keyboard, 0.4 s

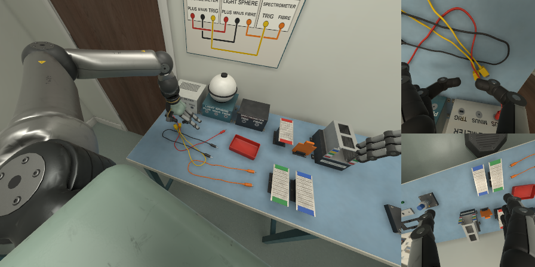R 459 307 152, 0 100 0, -84 0 55, 126, tips 0 -75 145, 23 74 147, 0 74 147, -23 74 147. L -105 554 516, 9 100 4, -96 7 28, 24, tips 0 21 129, 23 -103 129, 0 -20 131, -23 -99 133. Base. Head 33 51. Camera 1478, 0 78 62, 100 0 0

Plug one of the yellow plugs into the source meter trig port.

L> a11 f19 w12 q6
